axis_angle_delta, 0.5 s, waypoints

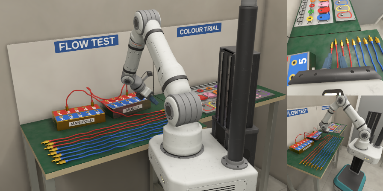R 13 -554 879, -64 -17 -75, -26 97 1, 21. Base. Camera 451 1033 1532, -22 -91 -35, -97 24 -2

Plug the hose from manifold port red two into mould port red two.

position: -5.1 -3.1 -4.3; rotation: 0.07 -0.70 -0.71 10.6
base: 0.0 0.0 0.0
